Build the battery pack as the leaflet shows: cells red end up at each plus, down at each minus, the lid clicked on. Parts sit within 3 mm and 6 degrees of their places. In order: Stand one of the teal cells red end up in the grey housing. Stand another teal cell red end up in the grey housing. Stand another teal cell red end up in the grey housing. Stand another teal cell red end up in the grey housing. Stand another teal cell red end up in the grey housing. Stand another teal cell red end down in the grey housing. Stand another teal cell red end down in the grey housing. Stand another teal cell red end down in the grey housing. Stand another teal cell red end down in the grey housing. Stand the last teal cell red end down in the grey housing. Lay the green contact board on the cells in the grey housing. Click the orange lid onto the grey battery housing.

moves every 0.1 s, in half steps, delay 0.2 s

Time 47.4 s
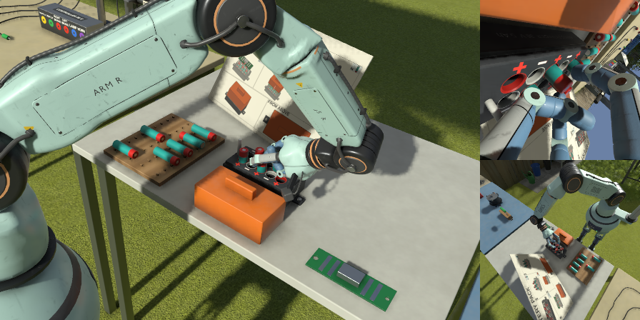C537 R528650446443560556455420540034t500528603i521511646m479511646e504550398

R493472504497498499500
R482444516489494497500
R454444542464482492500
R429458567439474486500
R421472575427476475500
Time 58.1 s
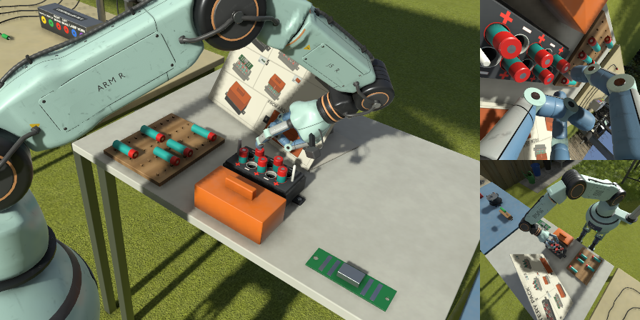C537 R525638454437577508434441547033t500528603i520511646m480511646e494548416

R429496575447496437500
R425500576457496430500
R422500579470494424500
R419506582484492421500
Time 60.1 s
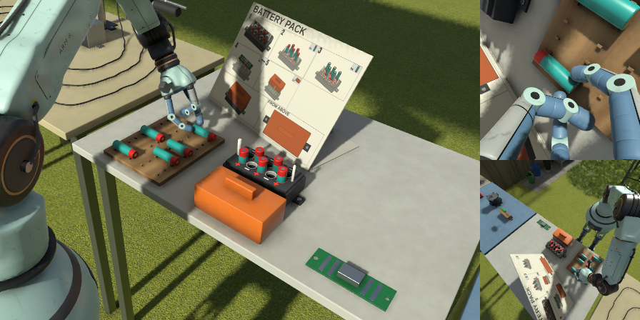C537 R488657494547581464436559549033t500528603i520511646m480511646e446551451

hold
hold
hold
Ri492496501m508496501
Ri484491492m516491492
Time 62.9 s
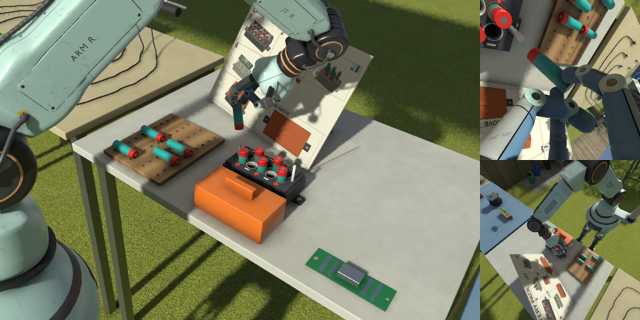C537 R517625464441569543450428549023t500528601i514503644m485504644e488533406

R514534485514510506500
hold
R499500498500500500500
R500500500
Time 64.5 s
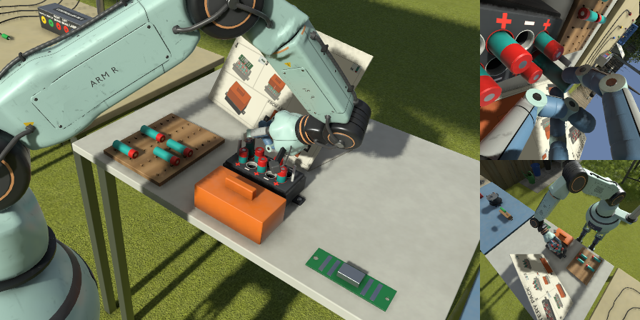C537 R522643458440556557462417541023t500528601i514503644m485504644e500547404

R500512500
R500506500
hold
hold
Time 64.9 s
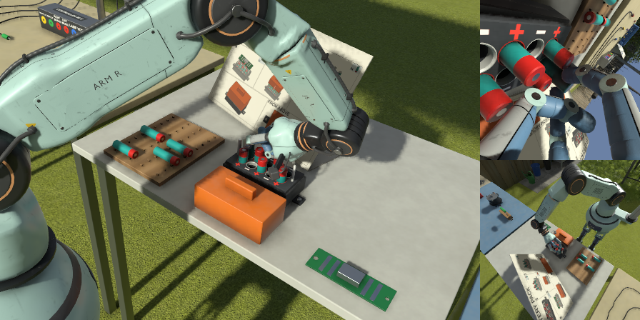C537 R522646458440556558462417541023t500528601i514503644m485504644e501549404

hold
hold
R500500500
Ri491499496m509499496
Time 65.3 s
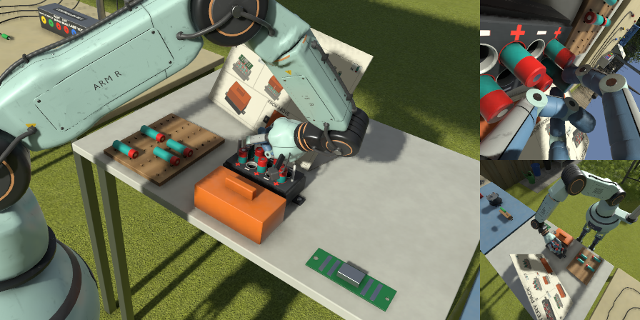C537 R522646458440556557462417541023t500528601i514503644m485504644e501549404

Ri507504499m493504499
hold
Rt500500501i507504498m493504498
Rt500500502i507506501m493505501
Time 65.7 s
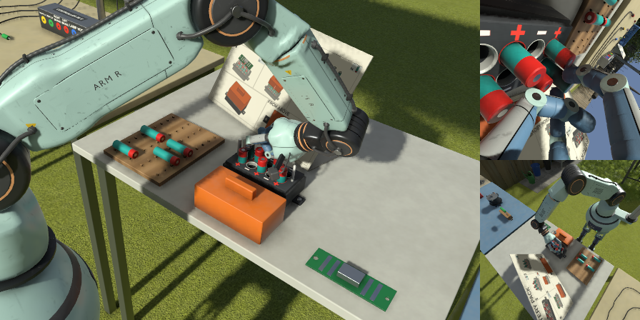C537 R522646458440556557462417541025t500528601i516504643m484505643e501549404

Ri502504503m498504503
Ri500503504m501503504
Ri498502502
Ri497501501
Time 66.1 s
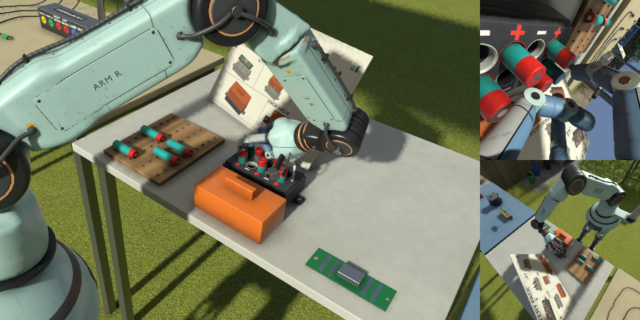C537 R522646458440556558462417541036t500528603i522510645m477511645e501549404

hold
Rm501500500
hold
hold
R489478506
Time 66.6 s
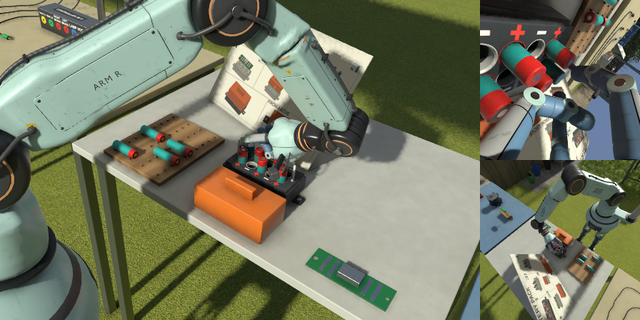C537 R522646458440556558462417541034t500528603i520512646m479511647e501549404

R473458515494496500500
R439462532470484499500
R411480549447472498500
R402492556433468488500
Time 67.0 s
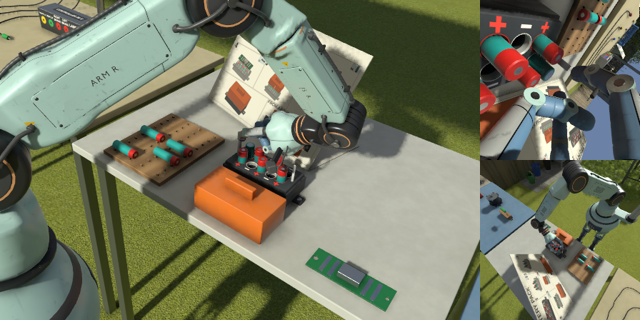C537 R520641460440557556461418542033t500528603i520511646m480511646e498545405

R409500552430470476500
R414502546432476465500
R416504545436480455500
R418504545445484446500
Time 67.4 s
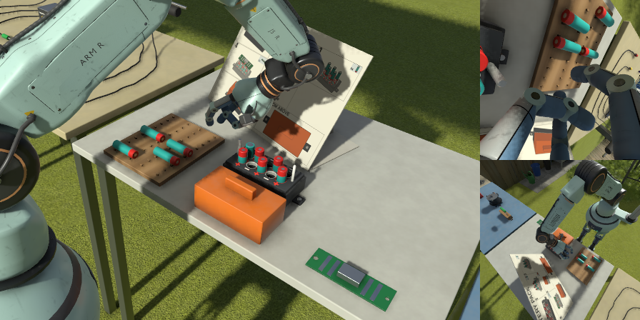C537 R498640470441581504440453565033t500528603i520511646m480511646e479537424

R415506544453484437500
R410508541465484429500
R406510542477482426500
R399514544491480425500
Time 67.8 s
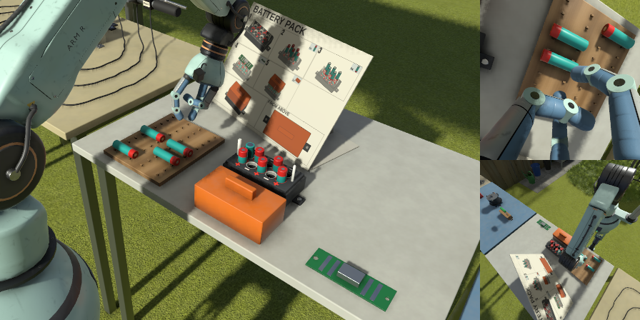C537 R480641479482592464424510564033t500528603i520511646m480511646e457535437

R397522545501476429500
R415528535505480448500
R445532524506486471500
R474522512504492486500
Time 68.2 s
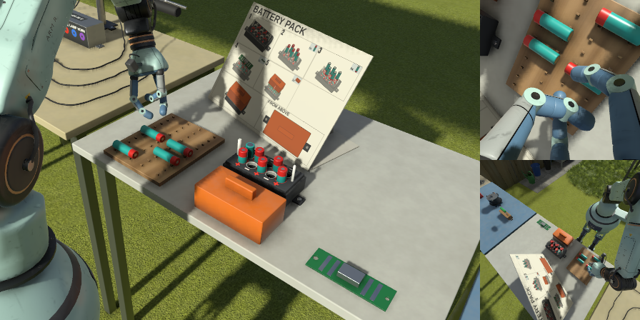C537 R460645488537584461432553551033t500528603i520511646m480511646e434538446

hold
hold
hold
R503518501
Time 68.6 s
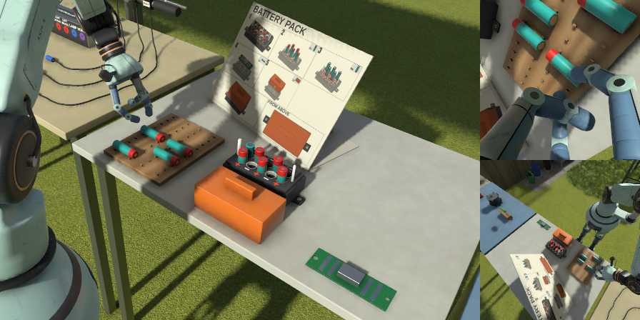C537 R456648491547581465435559549033t500528603i520511646m480511646e430540448

R503534501
R503536501
R502530499
R502524499
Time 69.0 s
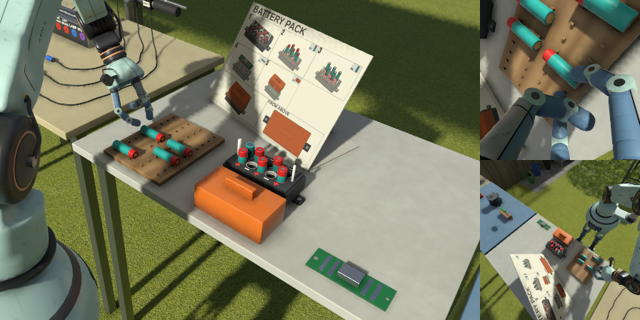C537 R456653491546581464435559549033t500528603i520511646m480511646e431543450

R500516500
R500508500
hold
hold
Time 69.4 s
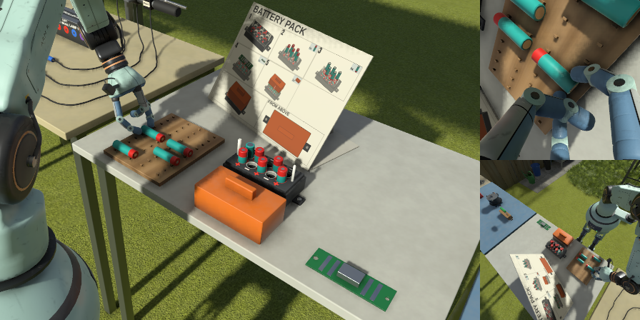C537 R456658491546581464435558549033t500528603i520511646m480511646e431546451

Ri492495501m508496500
Ri484491492m515492493
Ri484491492m516491492
Ri484492491m516492491
Ri482495491m518495491
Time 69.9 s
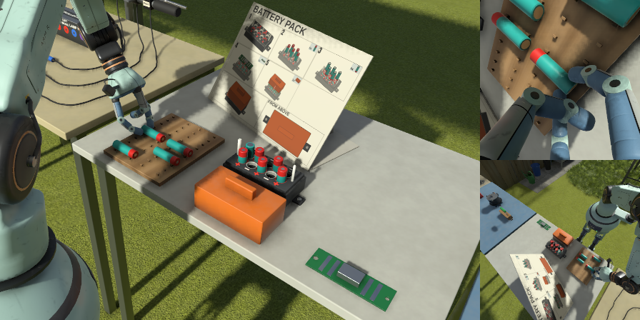C537 R456658491546581464435558549026t500528603i516507646m484507646e431546451

Ri481498491m518497491
Ri481499491
hold
hold
